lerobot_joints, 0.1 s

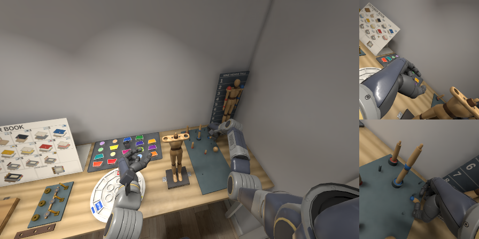R joints 20 40 4 44 24 -52 -40, 644 -345 822, 4 5 -100, 99 13 5, 13, tips 18 27 107, 17 66 108, 7 44 74, -10 41 66, -22 39 59. L joints 4 -21 -39 129 -51 -45 113, 428 49 1078, 72 -61 -34, -65 -76 0, 17, tips 15 -24 124, 15 -69 126, 6 -43 75, -10 -40 66, -22 -39 60. Torso joints 660. Base. Camera 114 -19 1526, 71 -16 -69, -21 -98 0
{"right_j1.pos": 19.8, "right_j2.pos": 39.5, "right_j3.pos": 3.9, "right_j4.pos": 44.3, "right_j5.pos": 23.9, "right_j6.pos": -51.7, "right_j7.pos": -40.0, "right_grip.pos": 13, "right_thumb_x.pos": 17.5, "right_thumb_y.pos": 27.4, "right_thumb_z.pos": 106.7, "right_index_x.pos": 17.3, "right_index_y.pos": 66.5, "right_index_z.pos": 107.8, "right_middle_x.pos": 6.6, "right_middle_y.pos": 43.8, "right_middle_z.pos": 73.9, "right_ring_x.pos": -9.9, "right_ring_y.pos": 40.6, "right_ring_z.pos": 65.8, "right_little_x.pos": -21.7, "right_little_y.pos": 39.3, "right_little_z.pos": 59.3, "left_j1.pos": 4.1, "left_j2.pos": -21.0, "left_j3.pos": -38.9, "left_j4.pos": 128.9, "left_j5.pos": -50.8, "left_j6.pos": -45.2, "left_j7.pos": 112.9, "left_grip.pos": 17, "left_thumb_x.pos": 15.1, "left_thumb_y.pos": -24.4, "left_thumb_z.pos": 124.3, "left_index_x.pos": 15.4, "left_index_y.pos": -69.0, "left_index_z.pos": 125.7, "left_middle_x.pos": 6.4, "left_middle_y.pos": -43.4, "left_middle_z.pos": 74.7, "left_ring_x.pos": -9.7, "left_ring_y.pos": -40.5, "left_ring_z.pos": 66.3, "left_little_x.pos": -21.6, "left_little_y.pos": -39.0, "left_little_z.pos": 59.8, "t1.pos": 659.8, "forward.pos": 0.0, "left.pos": 0.0, "turn_left.pos": 0.0}

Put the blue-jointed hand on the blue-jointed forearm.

{"right_j1.pos": 20.0, "right_j2.pos": 40.0, "right_j3.pos": 3.9, "right_j4.pos": 40.7, "right_j5.pos": 25.5, "right_j6.pos": -49.3, "right_j7.pos": -43.4, "right_grip.pos": 14, "right_thumb_x.pos": 17.5, "right_thumb_y.pos": 26.8, "right_thumb_z.pos": 106.7, "right_index_x.pos": 17.3, "right_index_y.pos": 66.4, "right_index_z.pos": 107.7, "right_middle_x.pos": 6.6, "right_middle_y.pos": 43.9, "right_middle_z.pos": 73.6, "right_ring_x.pos": -9.9, "right_ring_y.pos": 40.4, "right_ring_z.pos": 65.4, "right_little_x.pos": -21.5, "right_little_y.pos": 39.4, "right_little_z.pos": 59.4, "left_j1.pos": 4.1, "left_j2.pos": -21.1, "left_j3.pos": -38.9, "left_j4.pos": 128.9, "left_j5.pos": -50.8, "left_j6.pos": -45.1, "left_j7.pos": 112.9, "left_grip.pos": 18, "left_thumb_x.pos": 15.2, "left_thumb_y.pos": -24.4, "left_thumb_z.pos": 124.3, "left_index_x.pos": 15.3, "left_index_y.pos": -69.3, "left_index_z.pos": 125.7, "left_middle_x.pos": 6.4, "left_middle_y.pos": -43.4, "left_middle_z.pos": 74.8, "left_ring_x.pos": -9.8, "left_ring_y.pos": -40.5, "left_ring_z.pos": 66.4, "left_little_x.pos": -21.5, "left_little_y.pos": -39.0, "left_little_z.pos": 59.9, "t1.pos": 659.8, "forward.pos": 0.0, "left.pos": 0.0, "turn_left.pos": 0.0}
